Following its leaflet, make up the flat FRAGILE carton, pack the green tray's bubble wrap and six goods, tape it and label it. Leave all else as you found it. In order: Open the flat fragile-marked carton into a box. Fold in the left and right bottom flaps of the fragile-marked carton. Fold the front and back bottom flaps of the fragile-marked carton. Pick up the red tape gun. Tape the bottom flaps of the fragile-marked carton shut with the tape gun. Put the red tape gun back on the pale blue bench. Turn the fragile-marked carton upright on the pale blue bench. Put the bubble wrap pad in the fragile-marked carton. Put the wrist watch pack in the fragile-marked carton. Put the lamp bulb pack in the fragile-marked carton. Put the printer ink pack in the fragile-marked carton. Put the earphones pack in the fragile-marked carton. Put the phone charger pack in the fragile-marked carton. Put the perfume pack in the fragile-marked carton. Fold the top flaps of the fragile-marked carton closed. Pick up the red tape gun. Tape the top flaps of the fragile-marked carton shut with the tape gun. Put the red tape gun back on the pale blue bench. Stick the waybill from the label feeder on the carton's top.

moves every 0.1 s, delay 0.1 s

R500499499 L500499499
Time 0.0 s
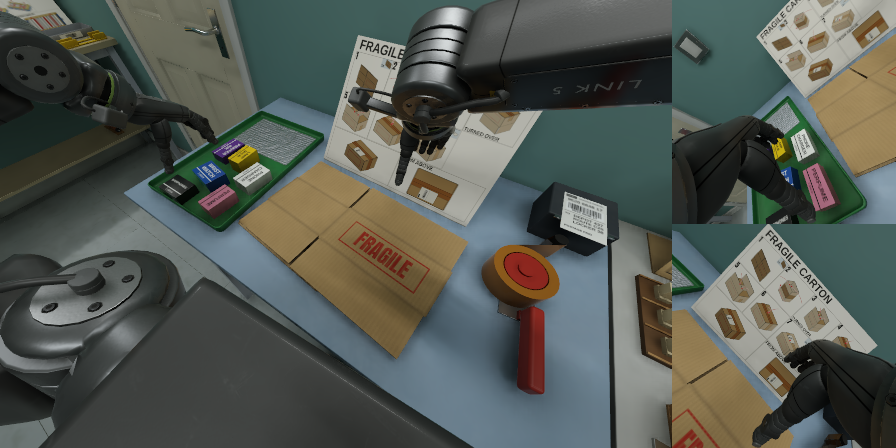C554 R528568330500600500549500587081t513490603i518589604m503590605r489590602l476588586e571502260 L430569338500600500451500413081t513510603i518411604m503411605r489410602l476412586e378534256 E529554

R500498498 L501498498
R500495498e499496501 L501494498e500495500
R501490498e500490501 L501489498e500490500
R501483499e500484501 L500483499e500483500
R501478499e499478501 L500478499e500478501
R500472499e499474500 L500472499e500474501
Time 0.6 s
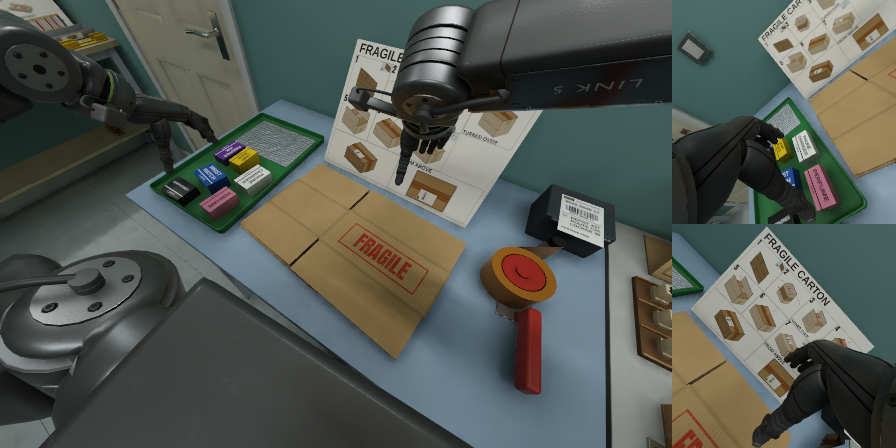C554 R528567330500600500549500587081t513490603i518589604m503590605r489590602l476588586e572502260 L430568338500600500451500413081t513510603i518411604m503411605r489410602l476412586e378534256 E529554

R500467498e499471499 L500467499e500472501
R500466498e500471499 L501466498e500472501
R501468498e500472500 L501468498e500472501
R501470499e500472501 L501470498e500472501
R500470499e499471501 L500469499e500471501
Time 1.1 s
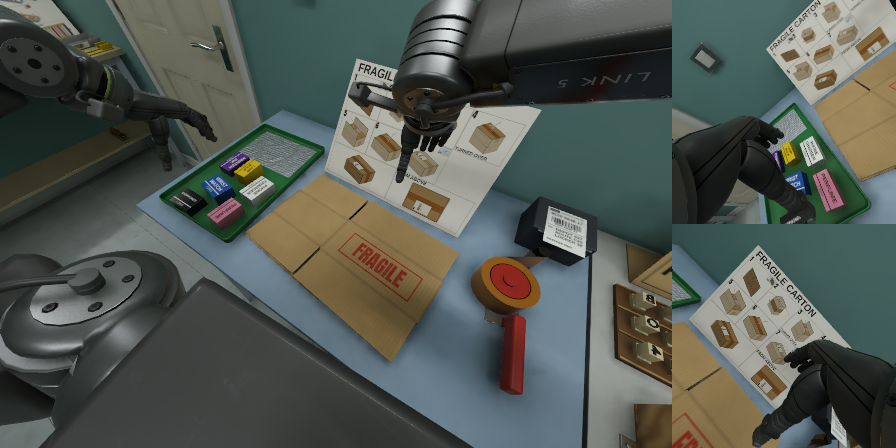C554 R528566330500600500549500587081t513490603i518589604m503590605r489590602l476588586e572501259 L430567338500600500451500413081t513510603i518411604m503411605r489410602l476412586e378534256 E529554

R500469499e499471500 L500469499e500471501
R500471498e499472500 L500470499e500472500
R500472498e499473500 L500472498e500473500
R501473498e499474501 L501473498e500473500
R501474498e499474501 L501474498e500474500
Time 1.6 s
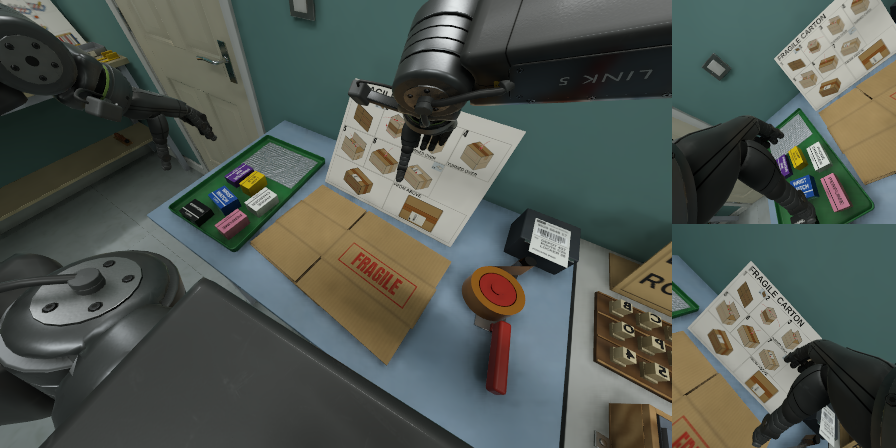C554 R528566330500600500549500587081t513490603i518589604m503590605r489590602l476588586e572501259 L430567338500600500451500413081t513510603i518411604m503411605r489410602l476412586e378534256 E529554

R501474499e499474501 L501474499e500474500
R500474499e499474501 L500474499e500474500
R500472499e499474501 L500472499e500474501
R500473498e500474501 L500472498e500474500
R501472498e500473501 L501472498e500473500
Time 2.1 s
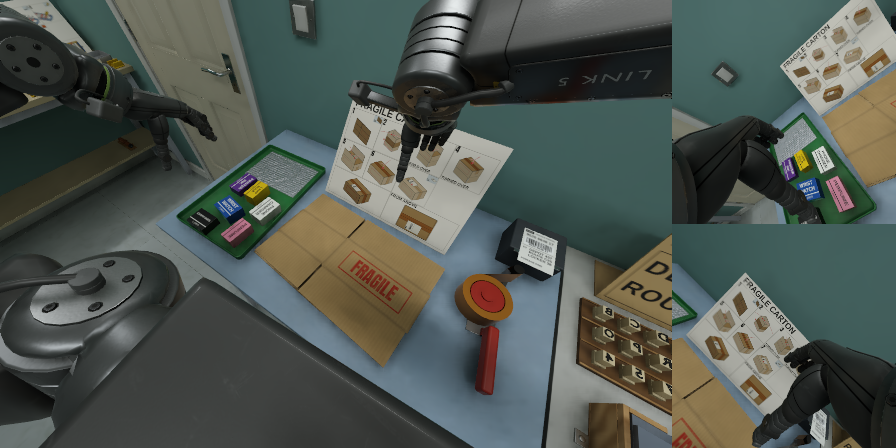C554 R528566330500600500549500587081t513490603i518589604m503590605r489590602l476588586e571501259 L430567338500600500451500413081t513510603i518411604m503411605r489410602l476412586e378534256 E529554

R501472498e500472501 L501472498e500472500
R501471498e499472501 L501472498e500471500
R500471498e499472501 L500471498e500472501
R500471498e499472501 L500470499e500472501
R500472498e499472501 L500471499e500472501
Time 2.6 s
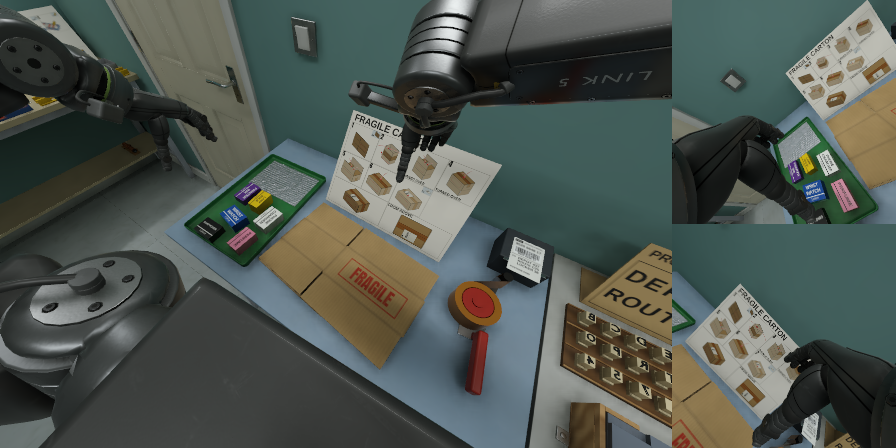C554 R529566330500600500549500587081t513490603i518589604m503590605r489590602l476588586e572501259 L430567338500600500451500413081t513510603i518411604m503411605r489410602l476412586e378534256 E529554

R500471498e499472501 L501471499e500472501
R501471499e499472501 L501471498e500472500
R501473499e499473501 L501473498e500472500
R501477498e499474502 L500477498e500473499
R500483498e499479502 L500482498e500478499
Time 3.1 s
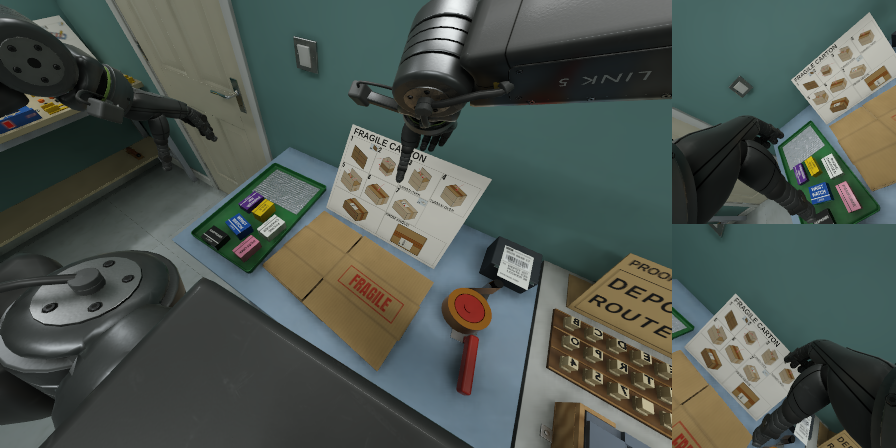C554 R529566330500600500549500587081t513490603i518589604m503590605r489590602l476588586e572501259 L430567338500600500451500413081t513510603i518411604m503411605r489410602l476412586e378534256 E529554

R500489498e499487502 Le500485500
hold
hold
hold
L501498498
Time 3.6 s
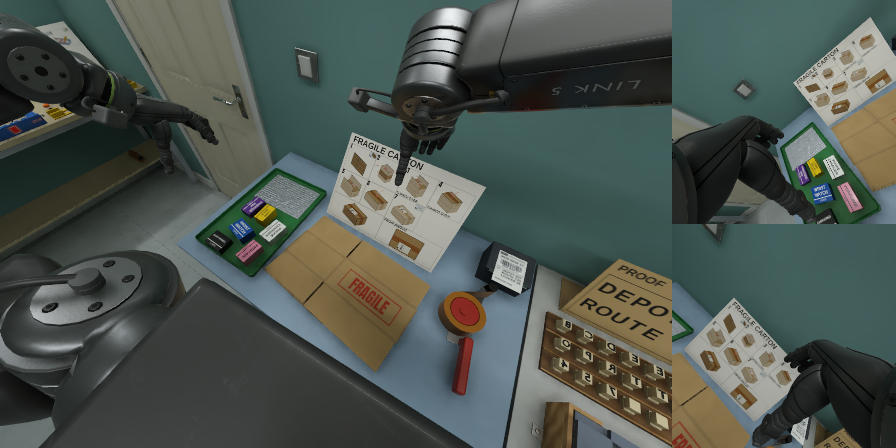C554 R528568330500600500549500587081t513490603i518589604m503590605r489590602l476588586e571502260 L430569338500600500451500413081t513510603i518411604m503411605r489410602l476412586e378534256 E529554

Rt506503501i500503499m500501500
Rt531522501i501508497m500508499r500503499
Rt548548489i503520488m500521494r499511496l498504498
Rt541569472i504526481m500527489r497523487l495508494
Rt508573461i504523481m500524487r496525483l492513489
Rt487551470i502513487m500516489r497517487l492512488
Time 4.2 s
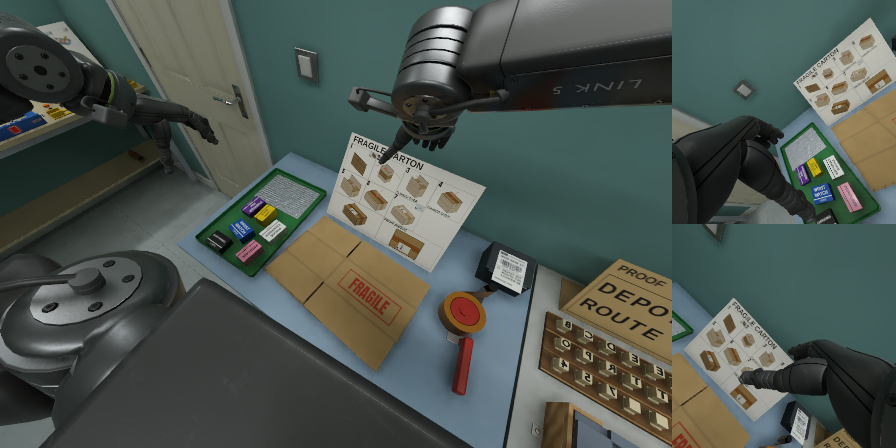C554 R528568330500600500549500587069t555522600i520602598m503605602r489598599l475589585e571502260 L430569338500600500451500413081t513510603i518411604m503411605r489410602l476412586e378534256 E529554

Rm500510491r499508493
Rt489509496i500504495r499504496
Rt493504499i500503497
B497502500
Rt498501499i501502497 B490505501
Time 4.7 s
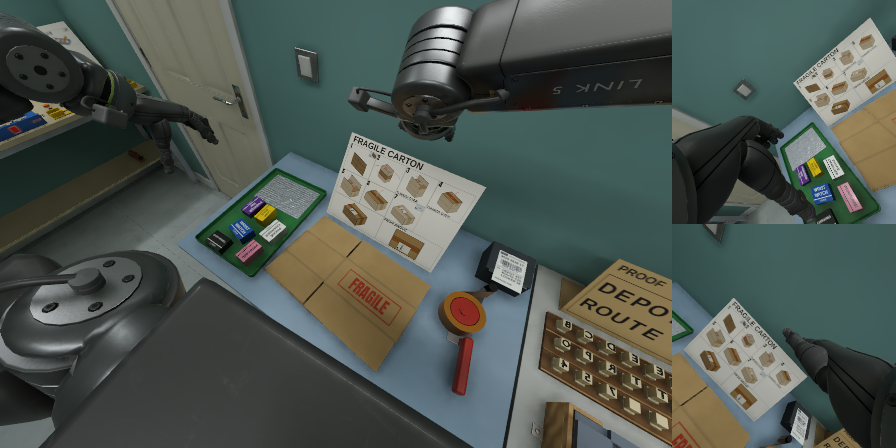C554 R528568330500600500549500587025t549586563i522618584m503628586r485621582l467601575e571502259 L430569338500600500451500413081t513510603i518411604m503411605r489410602l476412586e378534256 E529554

Rt499501499i501502497 B480511502
B469516503
B460521504
Ri500502497 B453525505
B448528506
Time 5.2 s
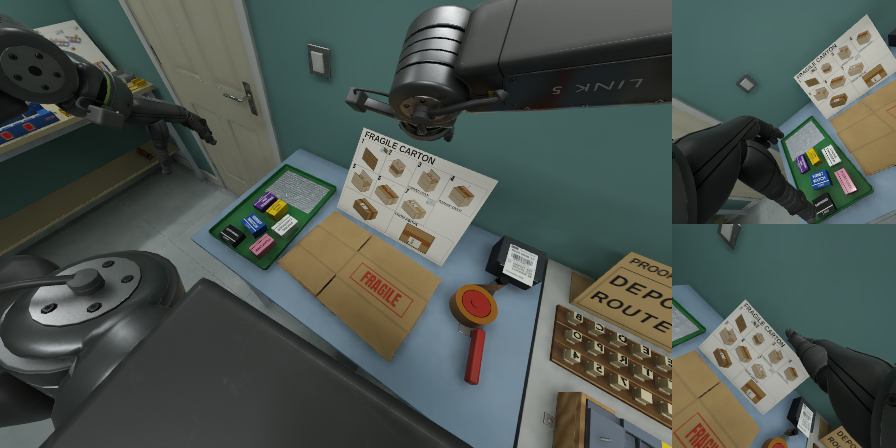C554 R527568329500600499549501587024t547587563i523619583m503628586r485621582l467601574e569501258 L429568337500600500451500413081t513510603i518411604m503411605r489410602l476412586e376534253 E529554

B445529506
B443530506
B443530506
B445529506
B449527506
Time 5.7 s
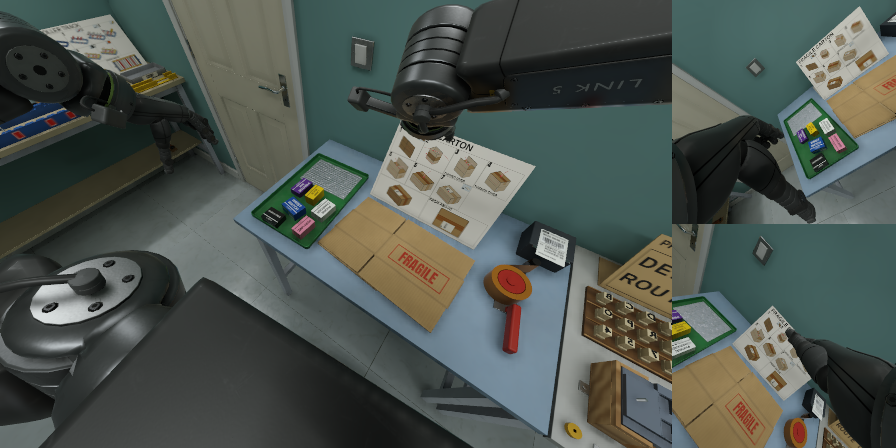C554 R528568329500600500549500587024t547587563i522619584m503628586r485621582l467601574e572502259 L430569338500600500451500413081t513510603i518411604m503411605r489410602l476412586e378534256 E529554

B454524505
B461521504
B470516503
B480511502
B490506501
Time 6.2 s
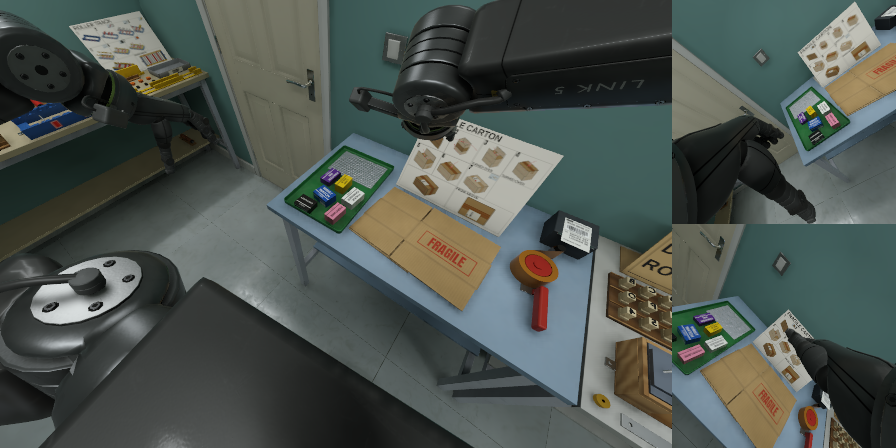C554 R529567330500600500549500587024t547587563i522619584m503628586r485621582l467601574e573502260 L431569338500600500451500413081t513510603i518411604m503411605r489410602l476412586e380534257 E529554

hold
hold
hold
hold
hold
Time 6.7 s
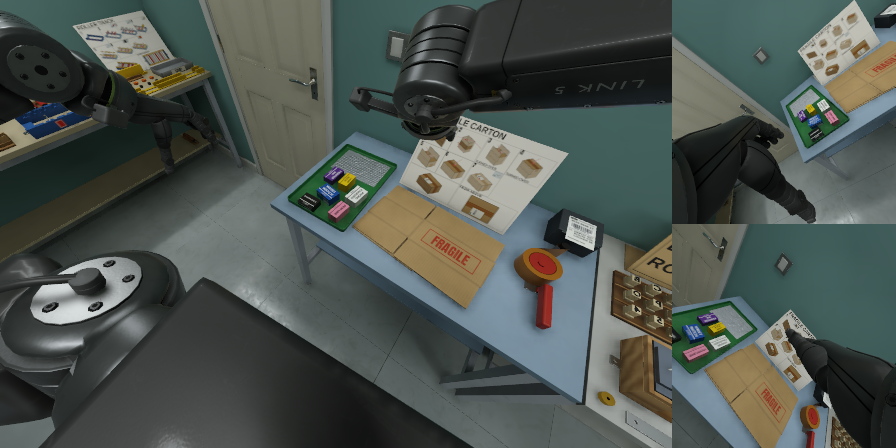C554 R529568330500600499549501587024t547587563i522619584m503628586r485621582l467601574e571502259 L430569338500600500451500413081t513510603i518411604m503411605r489410602l476412586e377534256 E529554

hold
hold
hold
hold
R501502499 L501502499
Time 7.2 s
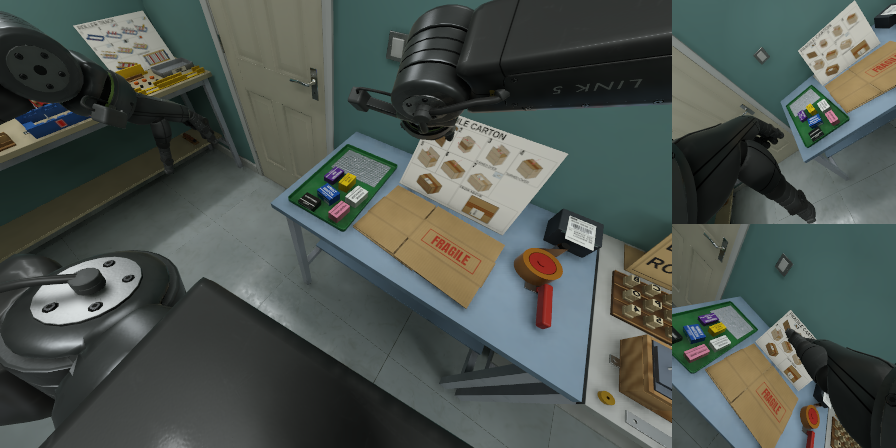C554 R529567330500600500549500587024t547587563i522619584m503628586r485621582l467601574e572502260 L430569338500600500451500413081t513510603i518411604m503411605r489410602l476412586e378534256 E529554

R500508498e499509501 L500508498e500509500
R499516497e499517501 L499515497e500517500
R500520497e499522500 L500519498e500522501
R500516498e499518500 L501516498e500519501
hold
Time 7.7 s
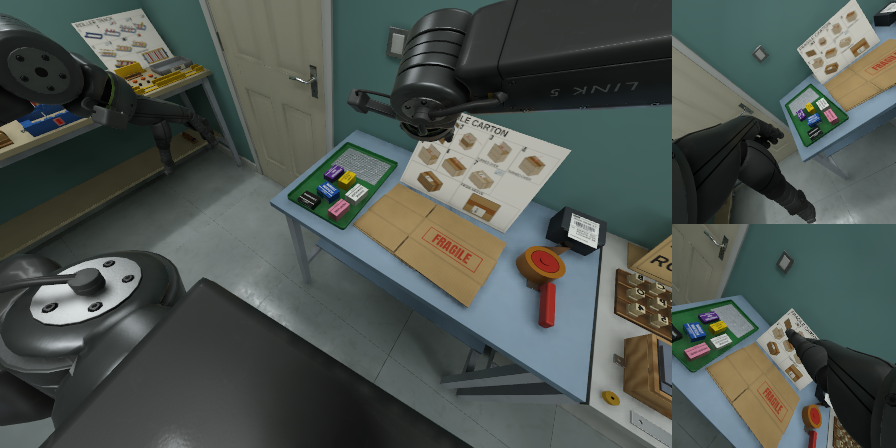C554 R528568330500600500549500587024t547587563i522619584m503628586r485621582l467601574e572502260 L430569338500600500451500413081t513510603i518411604m503411605r489410602l476412586e378534256 E529554

hold
hold
hold
E499500
E483499
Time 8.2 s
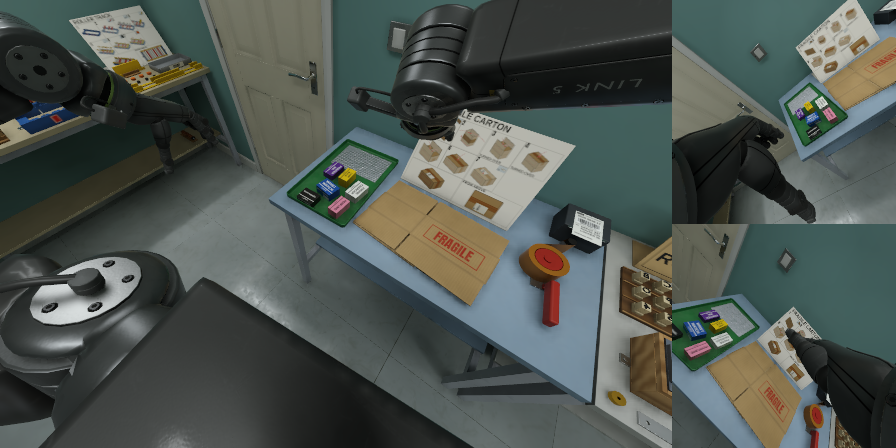C554 R528567329500600500549500587024t547587563i522619584m503628586r485621582l467601574e571501259 L430569338500600500451500413081t513510603i518411604m503411605r489410602l476412586e378534256 E529554

R501500499 E455497
E424496
E406495
E407495
E429496
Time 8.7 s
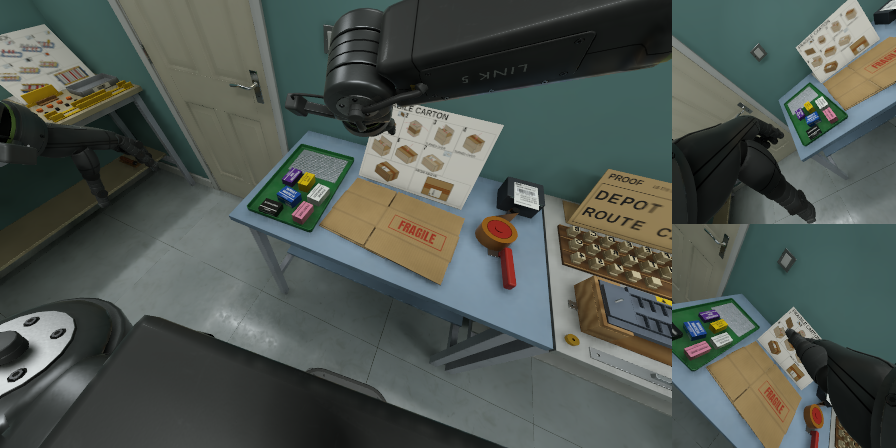C553 R501568334500600500525500597024t547587563i522619584m503628586r485621582l467601574e561502278 L404569317500600500475500403081t513510603i518411604m503411605r489410602l476412586e375534224 E514553

hold
hold
hold
L501499499
hold
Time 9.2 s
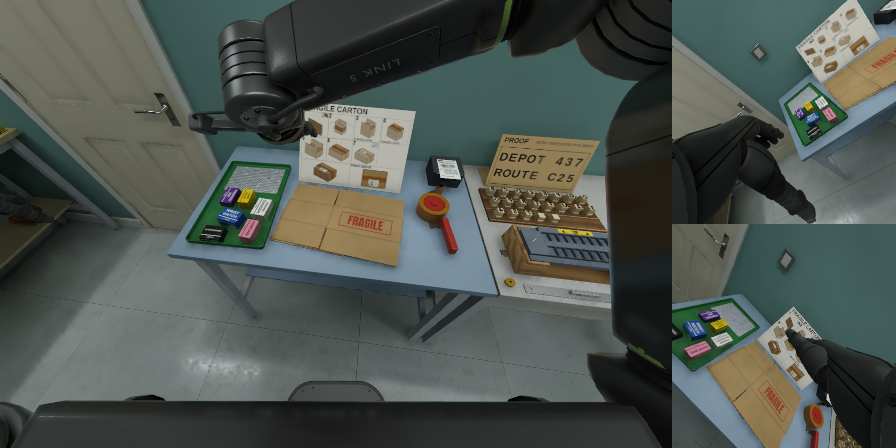C552 R475568332500600500500500600024t547587562i522619584m503628586r485621582l467601574e547502292 L386569292500600500500500400081t513510603i518411604m503411605r489410602l476412586e380534194 E500552

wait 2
R501500498500500501500
R498502496497502504500
R492506492491505510500
R483511486483510518500e501512509
R474513480475516526500e502516512
R464512476466523534500e504522516
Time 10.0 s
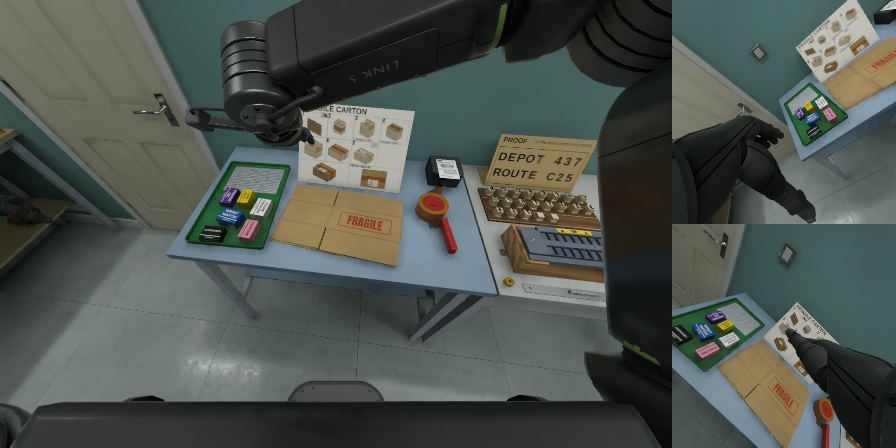C552 R472570330491599492505508600024t547587562i522619584m503628586r485621582l467601574e548504294 L386569292500600500500500400081t513510603i518411604m503411605r489410602l476412586e380534195 E500552

R455507474457530541500e506529520
R448497476447538547500e508536522
R445484483437547550500e510543523
R446470498426556552500e512551524
R454460520415563552500e513556523
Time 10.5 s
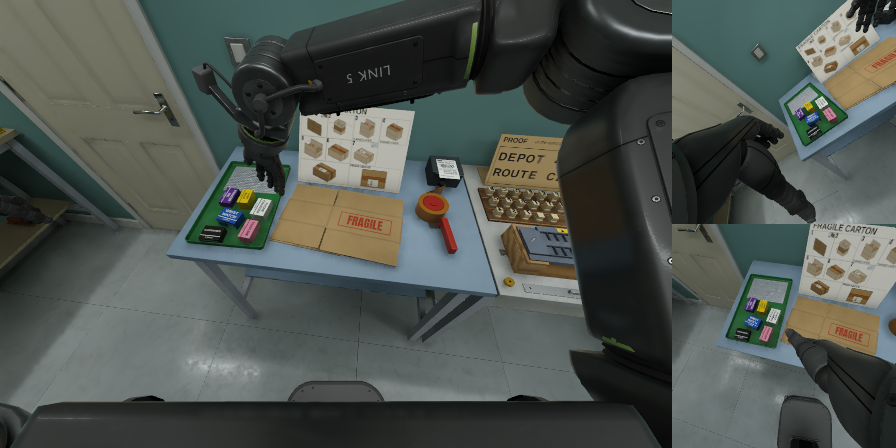C552 R452571320432560459520570569024t547587562i522619584m503628586r485621582l467601574e550515301 L386569292500600500500500400081t513510603i518411604m503411605r489410602l476412586e380534194 E500552

R467457548405567551500e513562521
R484462574397569549500e513564517
R502472593394567549500e512561512
R516485601397566548500e507554508
R526501597405564543500
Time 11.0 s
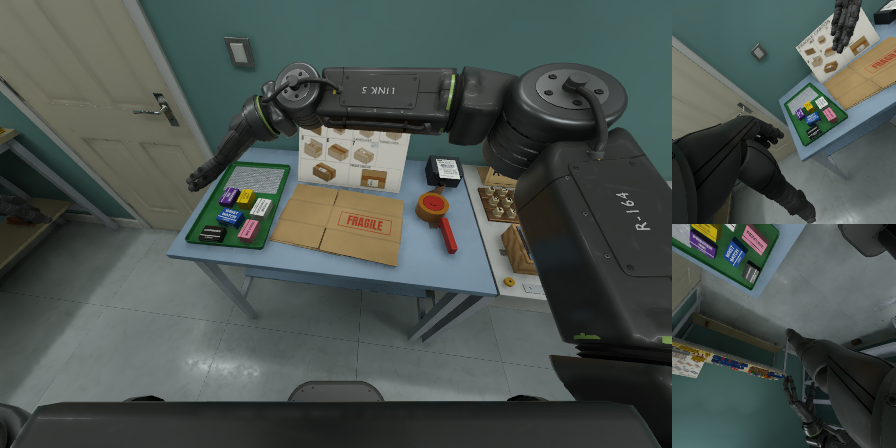C552 R437554336403479516475589461024t547587562i522619584m503628586r485621582l467601574e554538308 L386569291500600500500500400081t513510603i518411604m503411605r489410602l476412586e380534194 E500552

R532520583413562535500e496534503
R537542564419560525500e493527502
R545566545422556515500e493528501
R561590535425551506500e500534499
R586614534429544500500e510548496
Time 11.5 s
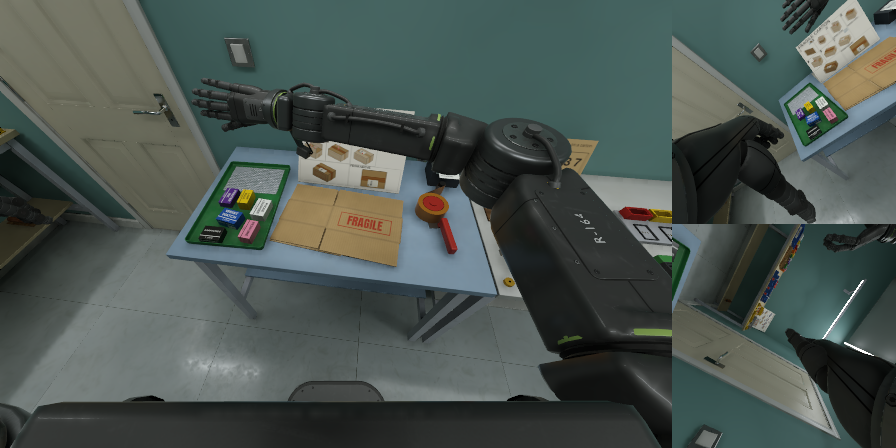C552 R451563375471528591405485474024t547587562i522619584m503628586r485621582l467601574e554551310 L386570291500600500500500400081t513510603i518411604m503411605r489410602l476412586e380534194 E500552

R611634532435536497500e521560491
R624644521442527497500e528566484
R624641504449520499500e529564479
R613628486457515502500
R597609474464512505500
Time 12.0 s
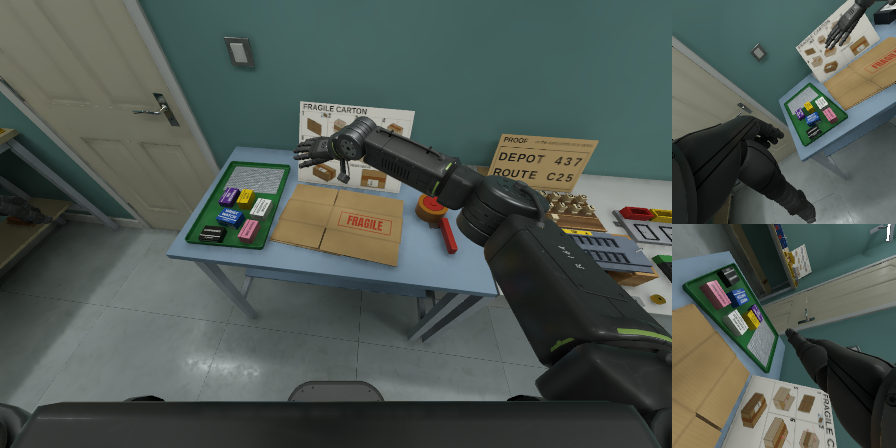C552 R493615385508591540407492536024t547587562i522619584m503628586r485621582l467601574e562573305 L386569291500600500500500400081t513510603i518411604m503411605r489410602l476412586e380534194 E500552

R578588469472509506500
R560566471479507505500
R541545478486504504500
R524525486
hold
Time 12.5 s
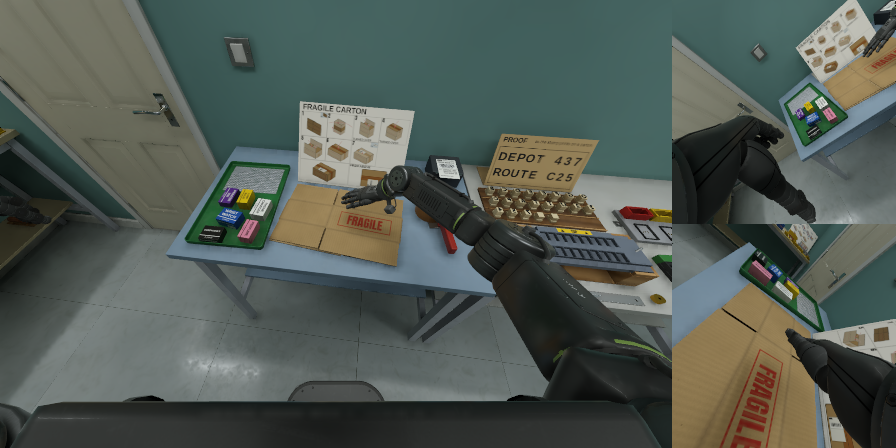C552 R523650374504600501413503548024t547587562i522619584m503628586r485621582l467601574e570588297 L385569291500600500500500400081t513510603i518411604m503411605r489410602l476412586e380535194 E500552

R505504497499501500500
hold
hold
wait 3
R501498498
hold
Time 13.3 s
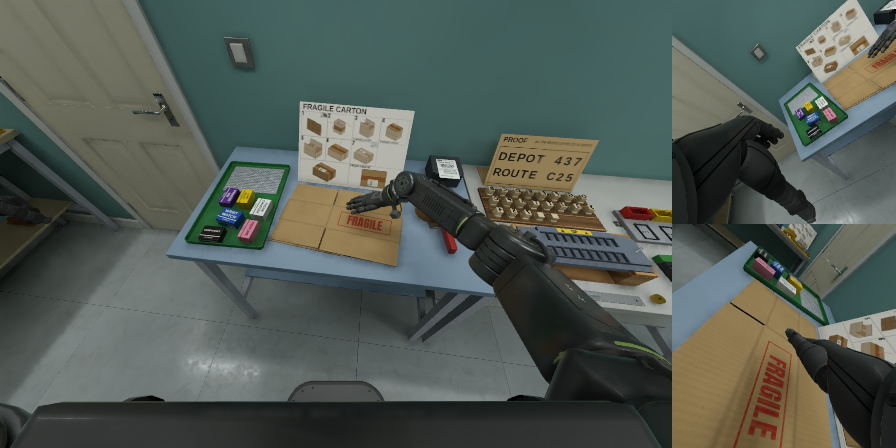C552 R525653372503600498413503549024t547587562i522619584m503628586r485621582l467601574e570589296 L385569291500600500500500400081t513510603i518411604m503411605r489410602l476412586e380534194 E500552

hold
hold
R501503499 L502500503500501499500
R502520499 L505506525497506494500
R503538499 L509513551493512487500
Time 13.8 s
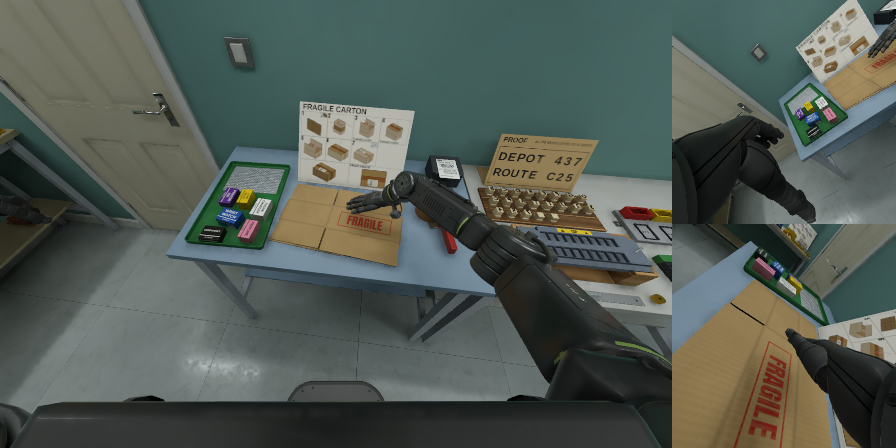C552 R526653372503600499413503549024t547587562i522619584m503628586r485621582l467601574e571589296 L385569292500600500500500400081t513510603i518411604m503411605r489410602l476412586e379535194 E500552

R502543499 L511519572491517483500
R501539499499500500500 L514522582490519480500
R500530499 L518525579491519481500
R501523498 L525526571493518482500t500498501i500502501m500503500r500503500l500502501
R501515496 L533528558496515486500t500492501i500508501m500508500r500508500l500506503
